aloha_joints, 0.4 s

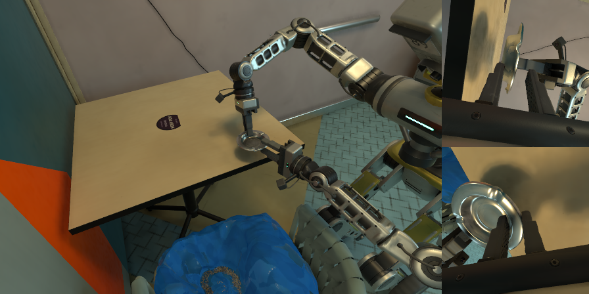R joints -30 120 23 97 134 -69 21, 431 -339 813, 6 34 -94, -16 -92 -35, 19. L joints 49 5 -70 95 31 -16 107, 423 -239 812, 31 -95 0, 0 0 100, 30. Torso joints 188. Camera 776 305 1343, -26 -73 -63, -91 40 -8
[0.859, 0.088, -1.225, 1.655, 0.543, -0.274, 1.872, 0.28, -0.530, 2.089, 0.396, 1.685, 2.340, -1.199, 0.375, 0.17, 0.188]

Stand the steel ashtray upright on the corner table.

[0.851, 0.157, -1.217, 1.750, 0.525, -0.300, 1.907, 0.41, -0.535, 2.089, 0.397, 1.673, 2.341, -1.205, 0.364, 0.13, 0.188]
